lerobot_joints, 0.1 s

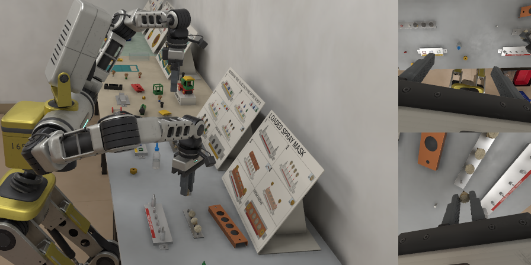R joints 123 28 -121 98 -62 74 88, 446 -122 87, 0 0 -100, -51 -86 0, 20. L joints 155 24 -122 82 -35 102 -134, 380 136 338, 0 0 -100, 0 -100 0, 110. Torso joints 271. Base. Camera 451 -1409 864, 1 91 -41, 100 2 7
{"right_j1.pos": 123.4, "right_j2.pos": 28.5, "right_j3.pos": -121.1, "right_j4.pos": 98.1, "right_j5.pos": -62.1, "right_j6.pos": 74.1, "right_j7.pos": 88.0, "right_grip.pos": 18, "left_j1.pos": 154.6, "left_j2.pos": 24.4, "left_j3.pos": -122.0, "left_j4.pos": 81.9, "left_j5.pos": -34.9, "left_j6.pos": 101.8, "left_j7.pos": -133.8, "left_grip.pos": 100, "t1.pos": 271.1, "forward.pos": 0.0, "left.pos": 0.0, "turn_left.pos": 0.0}

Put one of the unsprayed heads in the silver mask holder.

{"right_j1.pos": 122.2, "right_j2.pos": 30.6, "right_j3.pos": -118.6, "right_j4.pos": 101.0, "right_j5.pos": -64.5, "right_j6.pos": 75.6, "right_j7.pos": 64.0, "right_grip.pos": 15, "left_j1.pos": 154.7, "left_j2.pos": 24.4, "left_j3.pos": -122.0, "left_j4.pos": 81.9, "left_j5.pos": -34.9, "left_j6.pos": 101.8, "left_j7.pos": -133.8, "left_grip.pos": 100, "t1.pos": 271.1, "forward.pos": 0.0, "left.pos": 0.0, "turn_left.pos": 0.0}
